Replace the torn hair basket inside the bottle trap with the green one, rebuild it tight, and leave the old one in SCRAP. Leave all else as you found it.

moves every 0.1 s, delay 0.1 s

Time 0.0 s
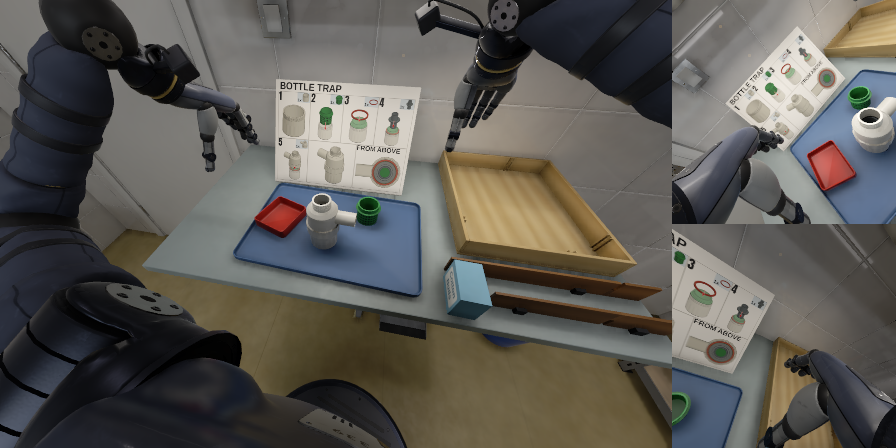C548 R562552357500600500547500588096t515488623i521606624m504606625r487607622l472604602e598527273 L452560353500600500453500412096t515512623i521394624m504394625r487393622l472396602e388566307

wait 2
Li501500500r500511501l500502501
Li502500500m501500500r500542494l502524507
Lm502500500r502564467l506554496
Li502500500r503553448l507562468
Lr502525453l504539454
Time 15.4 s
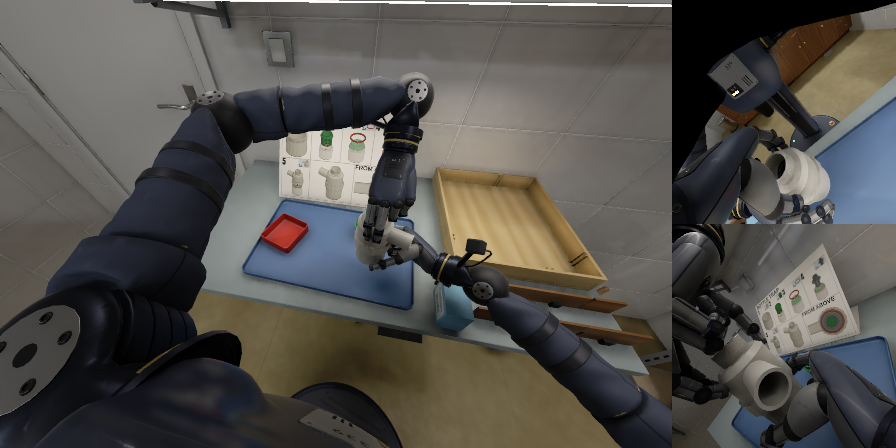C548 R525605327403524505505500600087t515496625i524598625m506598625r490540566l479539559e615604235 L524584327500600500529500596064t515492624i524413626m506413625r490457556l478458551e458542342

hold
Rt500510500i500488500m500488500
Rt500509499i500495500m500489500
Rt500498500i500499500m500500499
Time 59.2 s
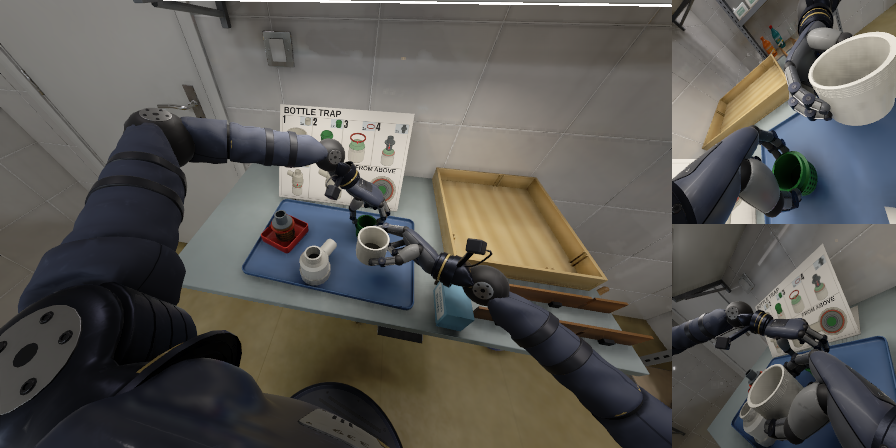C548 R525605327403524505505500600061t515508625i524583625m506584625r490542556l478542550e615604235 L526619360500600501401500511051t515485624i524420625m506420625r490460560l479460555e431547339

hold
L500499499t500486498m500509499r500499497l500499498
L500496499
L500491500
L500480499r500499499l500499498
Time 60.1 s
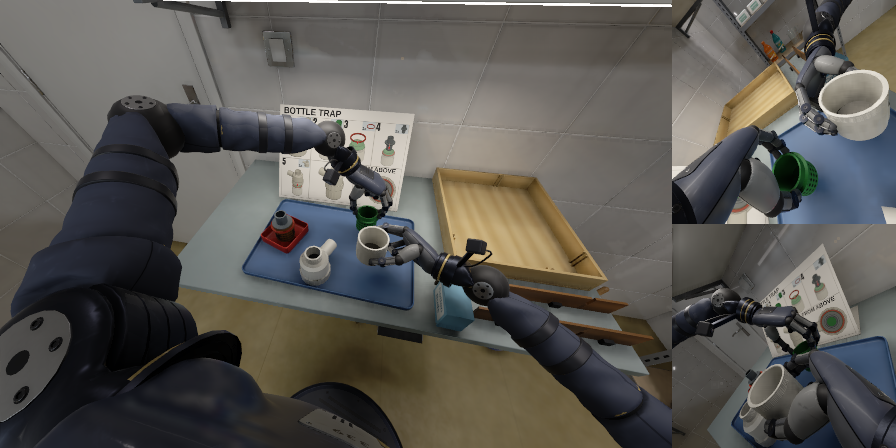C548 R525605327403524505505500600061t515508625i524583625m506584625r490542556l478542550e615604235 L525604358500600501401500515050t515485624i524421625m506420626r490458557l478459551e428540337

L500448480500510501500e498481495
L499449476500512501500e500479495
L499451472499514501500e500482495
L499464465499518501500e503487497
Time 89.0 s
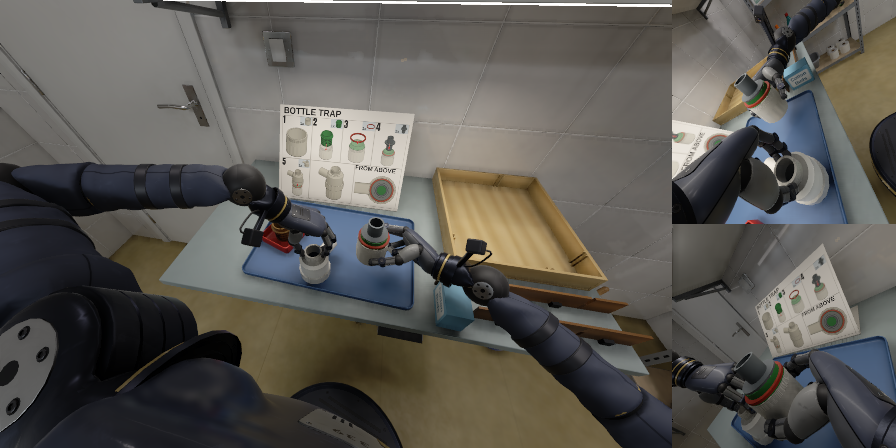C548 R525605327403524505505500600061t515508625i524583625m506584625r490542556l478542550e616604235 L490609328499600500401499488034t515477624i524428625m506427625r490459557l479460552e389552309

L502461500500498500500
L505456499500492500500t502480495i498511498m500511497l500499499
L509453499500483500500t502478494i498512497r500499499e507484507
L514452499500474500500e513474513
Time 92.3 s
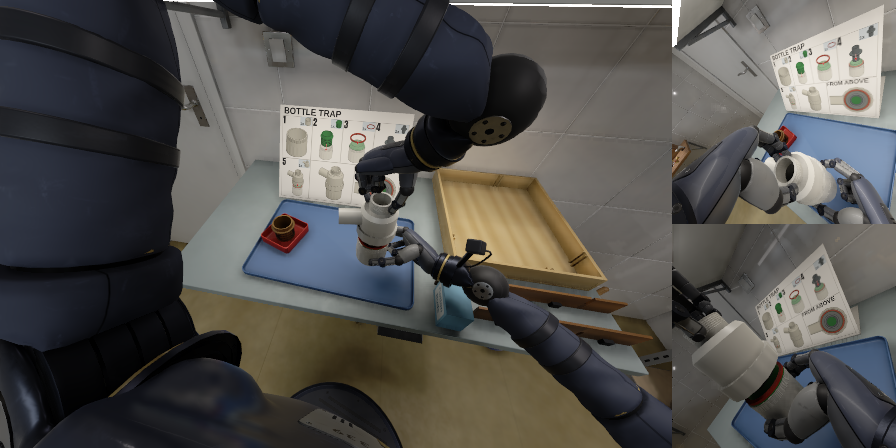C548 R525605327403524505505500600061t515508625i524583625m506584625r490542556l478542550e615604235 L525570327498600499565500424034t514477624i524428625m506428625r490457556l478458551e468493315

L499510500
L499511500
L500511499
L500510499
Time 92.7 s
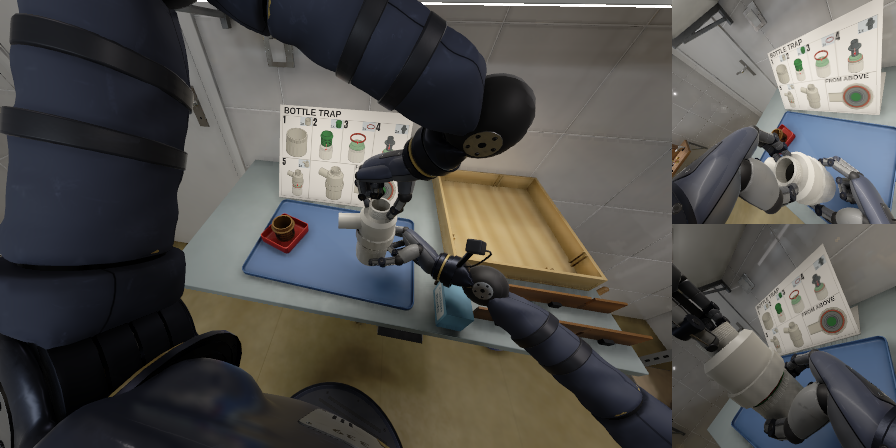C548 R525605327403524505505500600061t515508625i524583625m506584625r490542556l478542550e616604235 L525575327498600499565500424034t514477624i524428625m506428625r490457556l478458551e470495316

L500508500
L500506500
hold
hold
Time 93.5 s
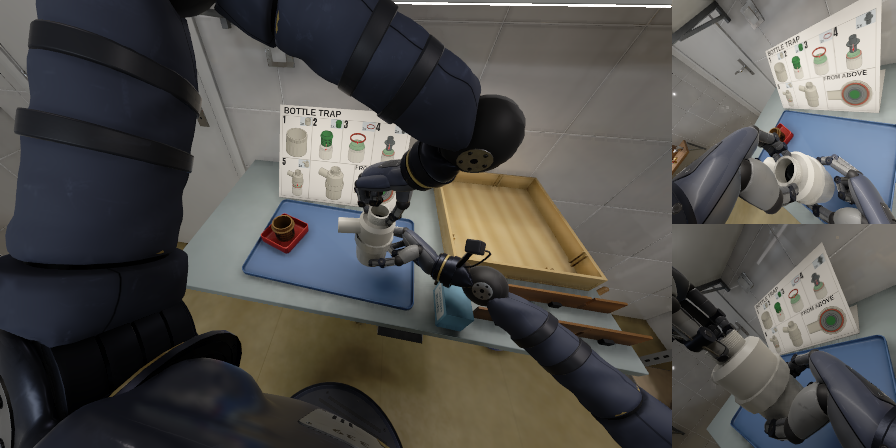C548 R525606327403524505505501600061t515508625i523584625m506584625r490542556l478542550e615604235 L525577327498600500562501422034t515477624i524429625m506428625r490457556l478458551e469495317

L499502499499531500500
L499501499499542499500
L499501500499550499500e453508511
L498501500499554500500
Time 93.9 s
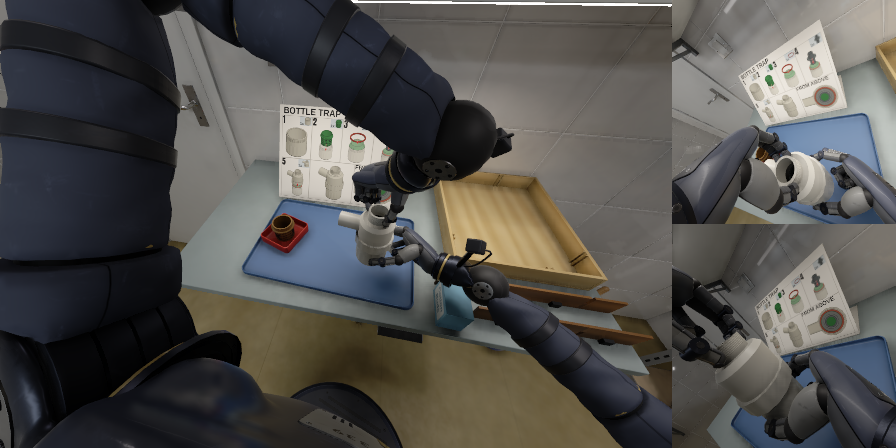C548 R525605327403524505505500600061t515508625i523583625m506584625r490542556l478542550e615604235 L525577327498600499518499402034t516477624i524429625m506428625r490457556l478458551e455497320

L498501500499555500500
L499501499499555499500t500477493i498512497e441530513
L499501500500554499500
L499501500500550499500
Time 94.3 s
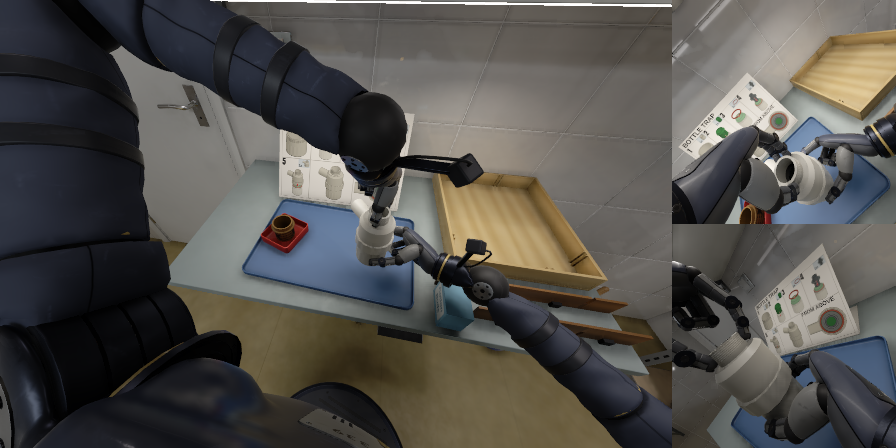C548 R525605327403524505505500600061t514508625i523583625m506584625r490542556l478542550e616604235 L524578327497600499443498418034t516477624i524428625m506428625r490457556l478458551e433508325

L499501500499546499500e464533506
L499501501499544499500t499476493i499513497m501511496
L499501501500543499500e483535510
L499501501499542499500e492540514
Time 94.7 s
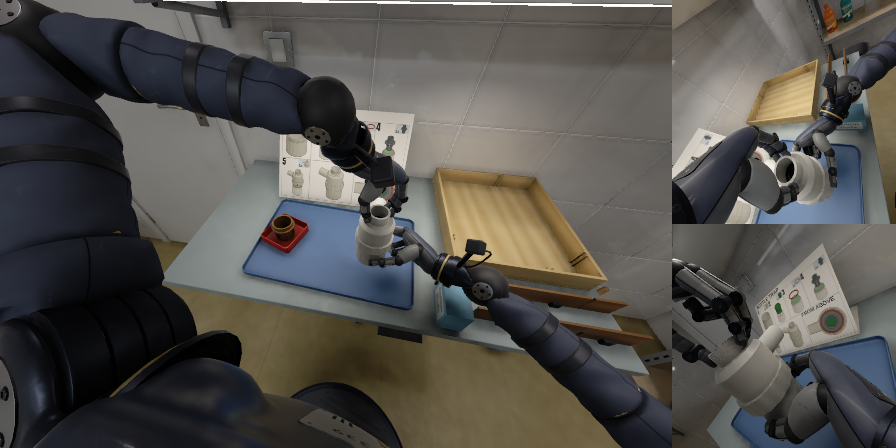C548 R525605327403524505505500600061t514508625i523583625m506584625r490542556l478542550e616604235 L524578327498600500405498470034t516477624i524428625m506428625r490457556l478458551e422522328

L499501501499543499500
L500501501499545499500
L500501501499547500500
L500501500499551500500t498477494m500511497e529518517
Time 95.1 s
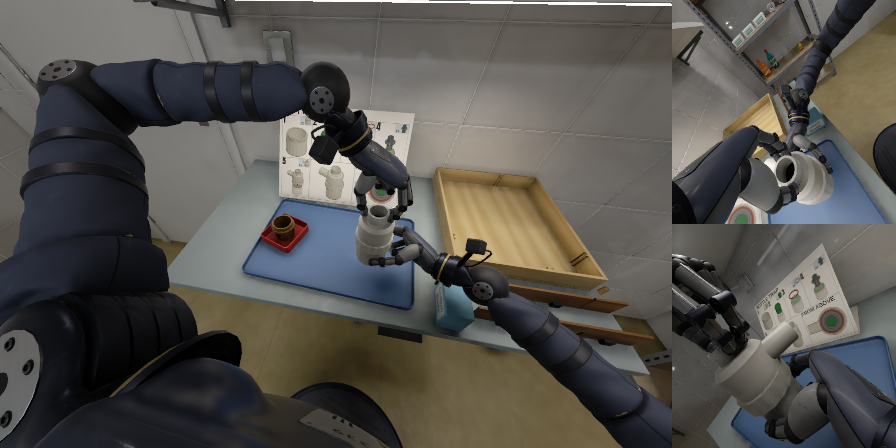C548 R525605327403524505505500600061t515508625i523583625m506584625r490542556l478542550e616604235 L524578327499600501405499532034t516477624i524428625m507428625r490457556l478458551e425533334

L501501500499554500500
L501501501499555500500e544509515
L501501501499555500500
L501501500499555500500i498512498e550505509
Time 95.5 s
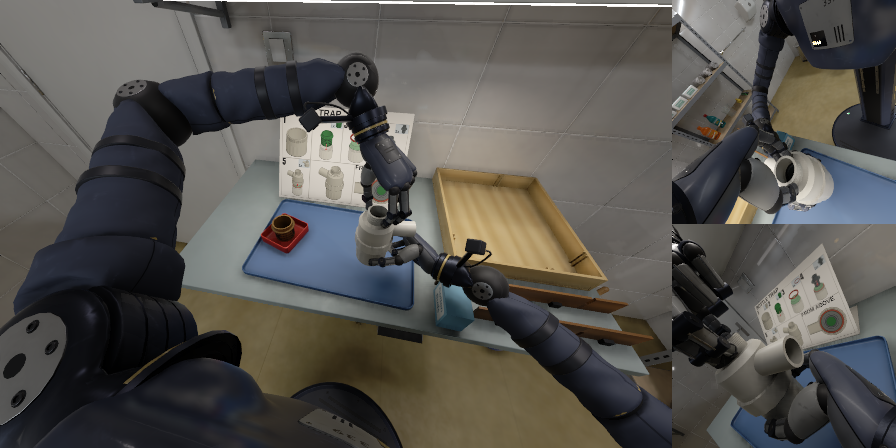C548 R525605327403524505505500600061t515508625i523584625m506584625r490542556l478542550e616604235 L524578327499600500454499589034t514477624i524429625m507428625r490457556l478458551e442538340

L500501499499550500500
L500501500499542500500t500478494i498511498m500511497e538500502
L500501500499531501500t500489498i499506499m500506499
L500501500500520501500t501500500i500500499m500501500
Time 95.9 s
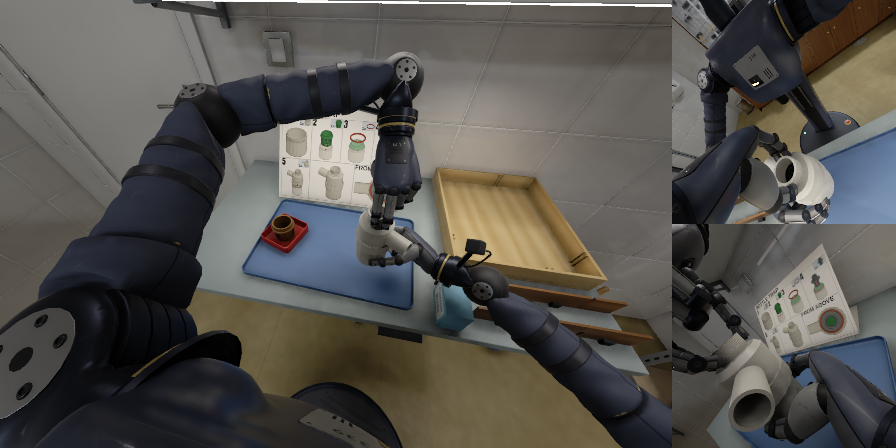C548 R525605327403524505505500600061t515508625i523583625m506584625r490542556l478542550e615604235 L524578327500600499519501598034t514477624i524429625m507428625r490457556l478458551e457539342

L500501500500511500500t500502500i500499500m500499500
Lt500502500i500497500m500497500
L499500500500500500500t499503500i500496500m500496500
L500498500501496501500t500505500i500495500m500496500r500501502l500501501
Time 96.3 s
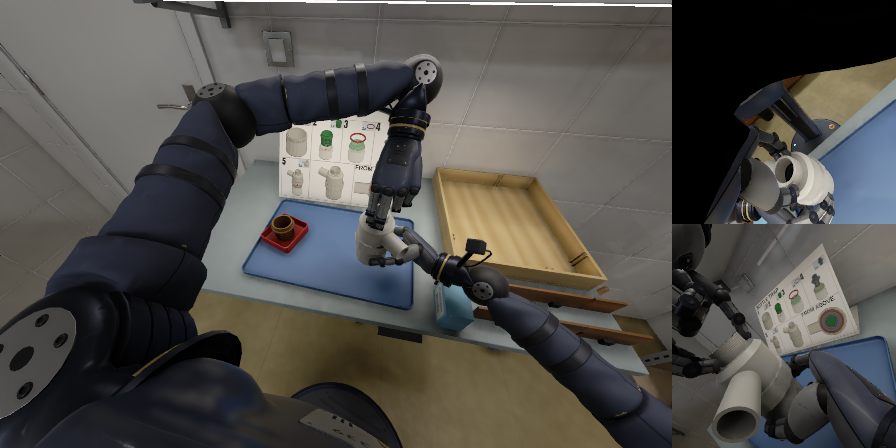C548 R525605327403524505505500600061t515508625i523583625m506584625r490542556l478542550e615604235 L524578327500600499532501595039t514480624i524426625m507425625r490457556l478458551e460539342

L500498500501485500500t500504500i500497500m500497500r500503503l501503503
L500499500501470500500i500499500m500499500r500502506l501502505e475499500
L498499500500457500500m500501500r500501504
L498499500500450500500r500500503e454495495
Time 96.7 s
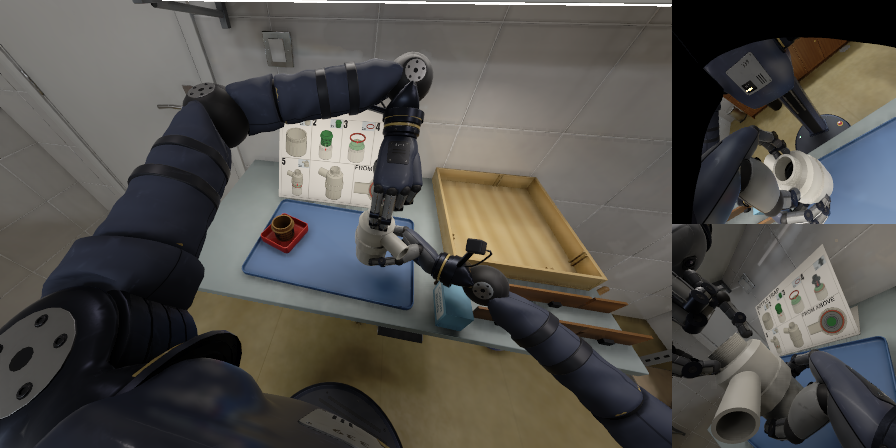C548 R525605327403524505505500600061t515508625i524583625m506584625r490542556l478542550e615604235 L524578327499600500502500600047t514484624i524422625m507422626r490460560l479461554e450539342

L498499499501448500500r500500502l500499503
L499499499501447500500r500500502
L500499499501447499500t501500500r500500502l500500503e454490485
L500500499501447499500r500500502
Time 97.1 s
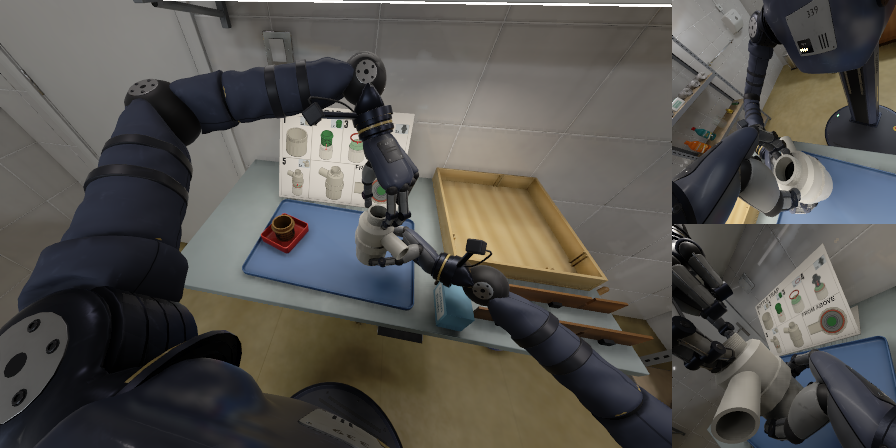C548 R525605327403524505505500600061t515508625i524583625m506584625r490542556l478542550e616604235 L524578328498600500432499573046t514484624i524422625m507423626r490460563l478460558e431536337

L500499498501449499500r500500502
L500499498501452499500r500500502e477476482
L500499498501455500500
L500499498500457500500
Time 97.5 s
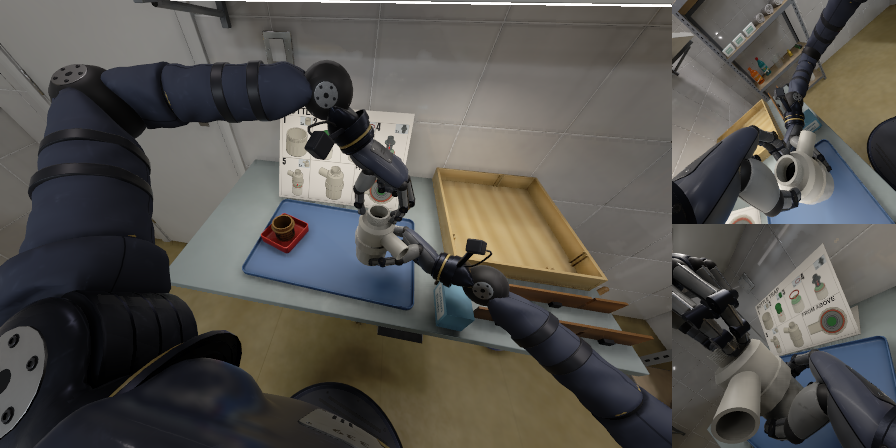C548 R525605327403524505505500600061t515508625i524583625m506584625r490542556l478542550e616604235 L524578327498600500400498510046t515484624i524422625m507423626r490460565l478461559e421526330

L501500499500457500500e504471489
L501500500501457500500
L501499499501456500500
L501500499501454500500
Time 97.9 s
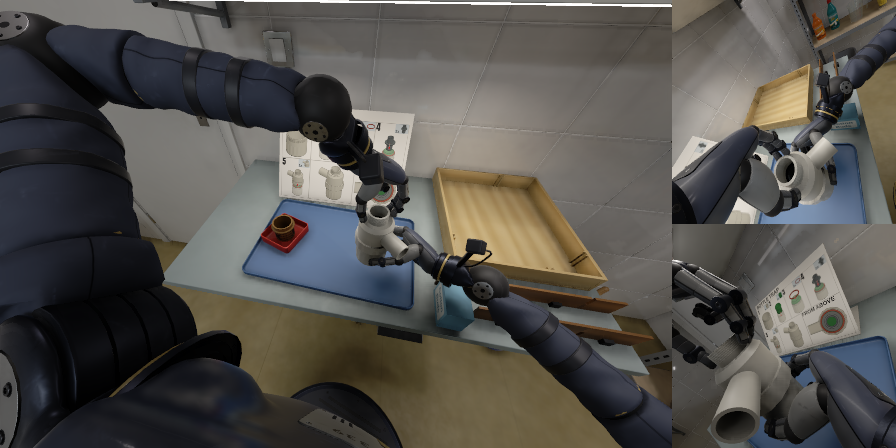C548 R525605327403524505505500600061t515508625i524583625m506584625r490542556l478542550e616604235 L524578327498600500414498449046t515484624i524422625m507423626r490460566l478461559e426515327

L501500499501451500500e544465493
L502500499501448501500
L502499500501447501500e559468488
L501500500501447501500
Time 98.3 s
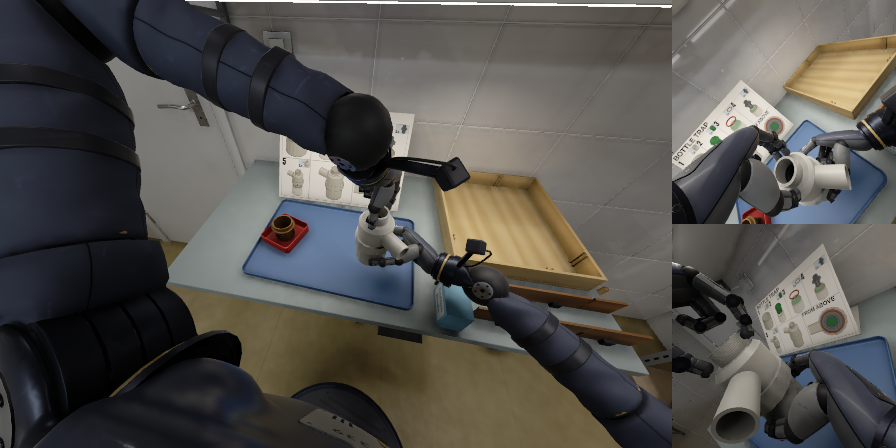C548 R525605327403524505505500600061t515508625i524583625m506584625r490542556l478542550e616604235 L524578327498600500469499405046t515484624i524422625m507423626r490460566l478461559e446501323

L500500500500446501500e555483487
Rt505537493i499482497m499483496 L500500499500449501500
L501500499500456501500
L501501499500466501500
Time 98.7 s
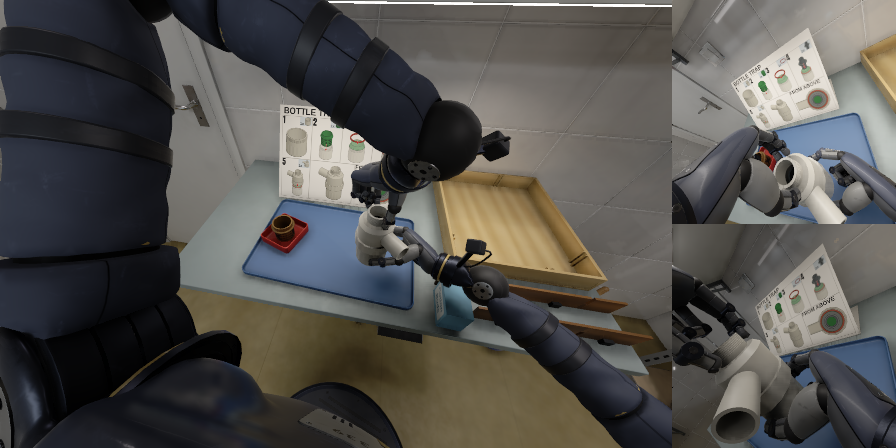C548 R525605327403524505505500600061t515508625i524583625m506584625r490542556l478542550e615604235 L524578327499600500542500409046t515484624i524422625m507423626r490460566l478461559e466496319

L500500499500479501500
L500500499500490500500
L499500499500496500500
Rt502537493m500484497
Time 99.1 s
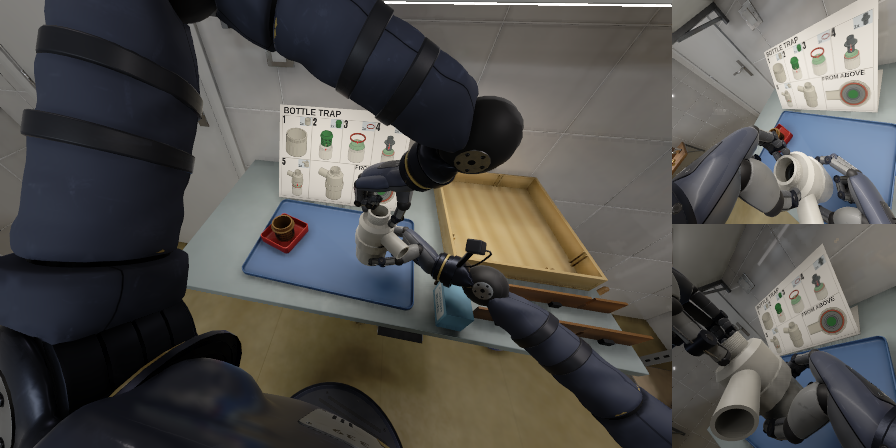C548 R525605327403524505505500600060t516508625i524583625m506583625r490542556l478542550e615604235 L525578327498600500565501424046t515484624i524422625m507423626r490460566l478461559e470497318

L500500500
hold
Lt500495500i500505500m500505500
L500498501499501500500
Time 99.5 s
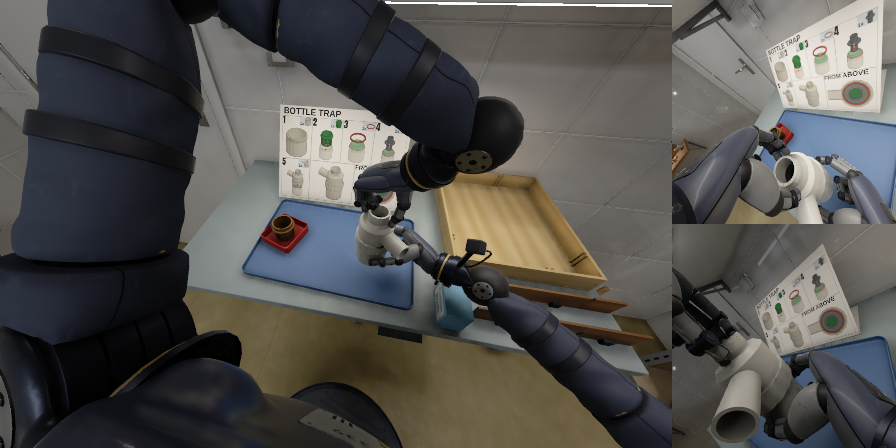C548 R525605327403524505505500600061t515508625i524583625m506584625r490542556l478542550e615604235 L525578327498600499565501424046t515484624i524423625m507423626r490460566l478461559e470497318

L499497501498501501500t500495500i500505500m500505500
Lt500496500i500505500m500505500
L500500500500501500500t500498500i500501500m500502499
L500500500500502500500t501484496i499507498m499508497r500500499l501500499
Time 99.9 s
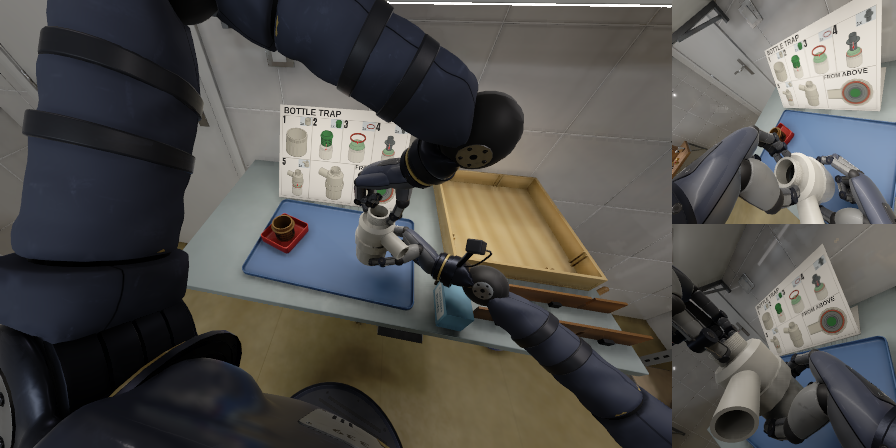C548 R525605327403524505505500600061t515508625i524583625m506584625r490542556l478542550e616604235 L524577327497600498565500424037t515480625i524429625m507428626r490460566l478461559e470497318

L500499500500506500500t502471491i498512497m499513495r500500497l501500497
L500499500500517499500t503468489i498514496m499515494e488497500
L500500499499529499500t502469490i498515496m500516494r500500497
Rt501536494i499482498 L499500499499542499500t500472491r500500497l500500498
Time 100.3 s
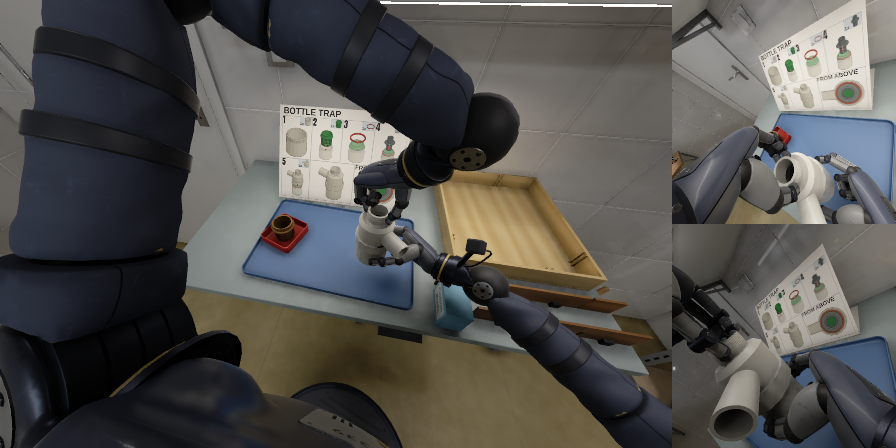C548 R525605327403524505505500600061t516508625i524583625m506584625r490542556l478542550e615604235 L524577327497600498550500413033t518477624i523429625m506429625r490460563l479461557e465497319

L499500500499551499500t499473492i499515497m500515496l500500498e453509510
L498499500499554499500t498475492i499513497m500513496r500500497l500499498
L499499499499554499500t498476493i499512497m500512496r500499497l501499498
Rt502538492i499481497 L499500499498555499500t497479494i499510497m500511496l500499498e442530512
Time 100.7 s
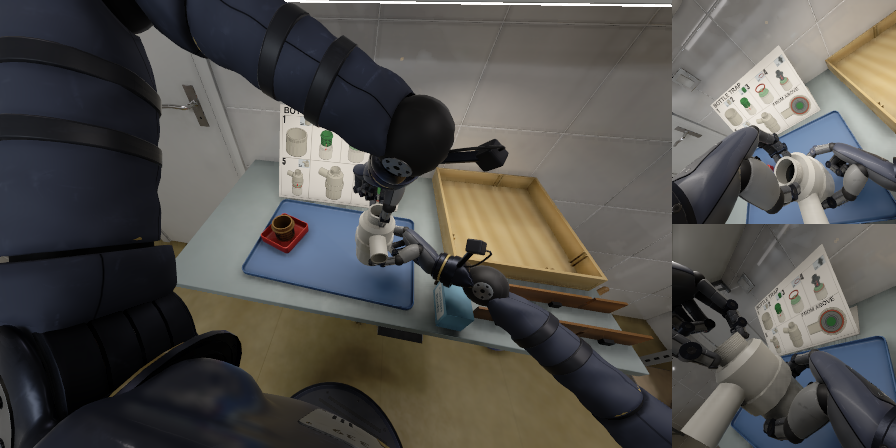C548 R525605327403524505505500600061t516508625i524583625m506583625r490542556l478542550e616604235 L524577327497600498480498402034t518478624i524429625m506429625r490460560l479460554e444503324

Rt502540491m500482496 L499500500498554499500t497481495i499509498m500510497r500499497l500499498
Ri499480497 L499500500499550498500t496482495m500509497l500499498
L499500500499547498500r500499498
Rt502539492 L499500500498545499500e476530505
